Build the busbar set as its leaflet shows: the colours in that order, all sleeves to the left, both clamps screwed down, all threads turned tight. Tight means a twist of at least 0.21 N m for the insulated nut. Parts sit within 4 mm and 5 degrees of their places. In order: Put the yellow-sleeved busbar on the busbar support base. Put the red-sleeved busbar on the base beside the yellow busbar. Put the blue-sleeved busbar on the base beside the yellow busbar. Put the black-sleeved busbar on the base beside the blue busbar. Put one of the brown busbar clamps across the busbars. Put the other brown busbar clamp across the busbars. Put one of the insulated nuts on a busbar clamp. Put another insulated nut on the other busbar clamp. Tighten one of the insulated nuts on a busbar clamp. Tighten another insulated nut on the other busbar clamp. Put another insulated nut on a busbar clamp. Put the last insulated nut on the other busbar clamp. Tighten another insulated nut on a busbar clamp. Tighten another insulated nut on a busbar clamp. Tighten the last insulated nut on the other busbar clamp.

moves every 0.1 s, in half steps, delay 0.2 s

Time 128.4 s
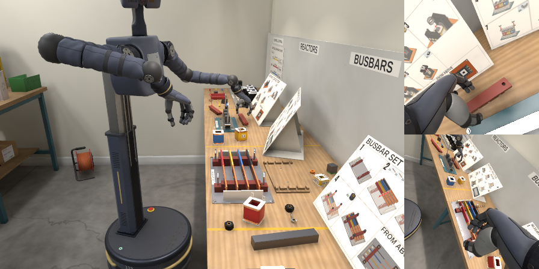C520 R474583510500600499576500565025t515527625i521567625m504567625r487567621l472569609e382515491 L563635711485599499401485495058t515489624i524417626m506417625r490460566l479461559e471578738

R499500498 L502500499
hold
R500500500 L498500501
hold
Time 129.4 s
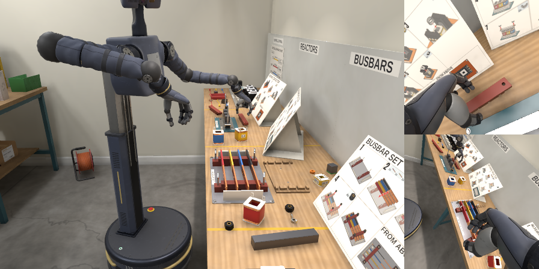C520 R473583509500600500576500565025t515527625i521567625m504567625r487567621l472569609e381514492 L563635711485599499401485495058t515489624i524417626m506417625r490460566l479461559e470578738

hold
hold
L500520500t500495500i500505500m500505500
L500542500500498500500
L502550499t500495500i500505500m500505500
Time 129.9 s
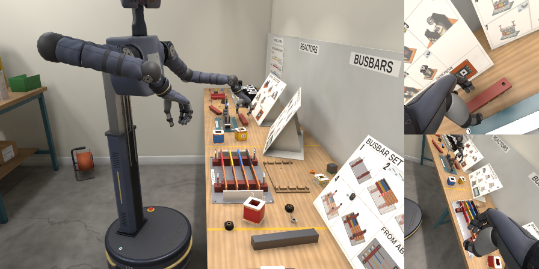C520 R473583509500600500576500565025t515527625i521567625m504567625r487567621l472569609e381514491 L563635711485599499401485495057t515489624i524417626m506417625r490460566l479461559e470578738

L503542501t500496500i500505500m500505500
L501524502t500496500i500505500m500505500
L498508501t500496500i500506500m500505500
Lt500496500i500506500m500505500
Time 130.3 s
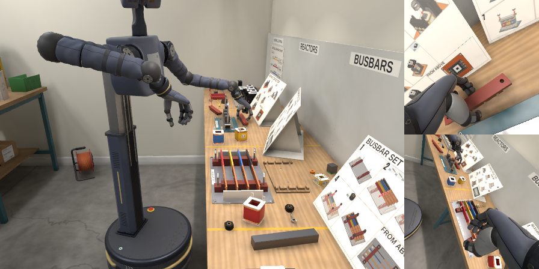C520 R473583509500600500576500565025t515527625i521567625m504567625r487567621l472569609e381514491 L563645711485599499401485494043t515483624i524425626m506425625r490460566l479461559e470582735

L500500500500498500500t500496500i500506500m500505500
Lt500496500i500506500m500505500
Lt500496500i500501500m500505500
Lt500496500m500505500
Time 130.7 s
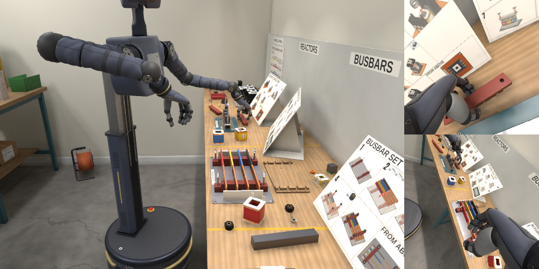C520 R473583509500600500576500565025t515527625i521567625m504567625r487567621l472569609e381514491 L563645711485599499401485493031t515478624i524432626m506431625r490460566l479461559e470583734

Lt500501500m500505500
Lt500493499i499506499m500502499r500500499
Lt501485496i499510497m500505497r500500497l500500498
Lt502478494i499511497m500508496
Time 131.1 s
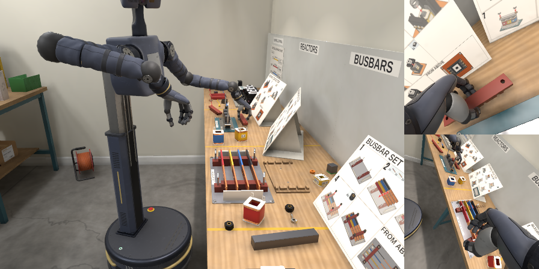C520 R473583509500600500576500565025t515527625i521567625m504567625r487567621l472569609e381514491 L563645711485599499401485493030t515478625i524432626m506434626r490460566l479461559e470583734

L500496500r500500497l501500497
L500482500i499510498m500509497r500500497
L500464500t501481495r500500497l501499497
L500448500i498511497r500500497
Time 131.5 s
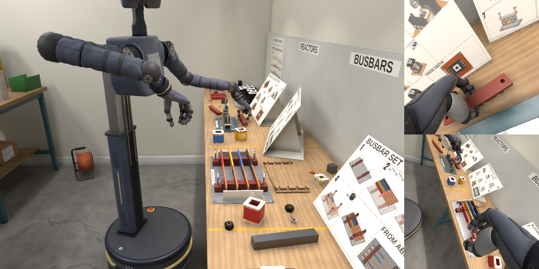C520 R474583510500600500576500565025t515527625i521567625m504567625r487567621l472569609e381514491 L563644711485599499401485493025t516475624i524434625m506434625r490460562l479461556e470582735

L500438500
L500446500t502481495r500499497l500500498
L500460500
L500478500
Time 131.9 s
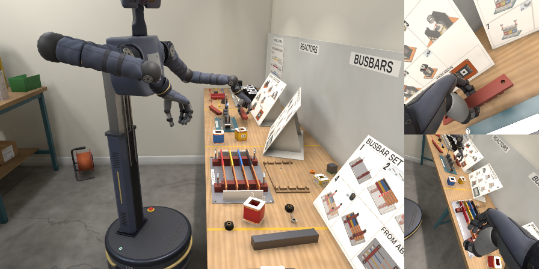C520 R473583509500600500576500565025t515527625i521567625m504567625r487567621l472569609e381514491 L563633711485599499401485493025t515475624i523435626m507434625r490460559l479460553e471577738

Lr500499498l500499499
hold
hold
L499472498r499498499l500499499
L500444493500502500500
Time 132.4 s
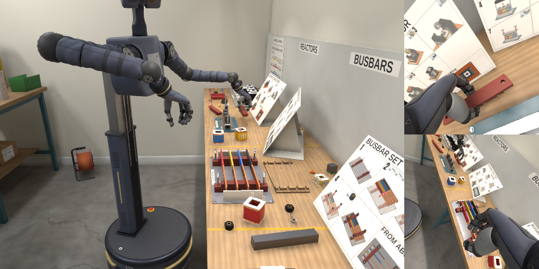C520 R473583510500600500576500565025t515527625i521567625m504567625r487567621l472569609e381514491 L563630711485599499401485493025t515475624i523435626m507434625r490459557l478459552e471576739

L504434463500512500500
L508442427500522500500
L513464395499530498500
L515486376499536498500
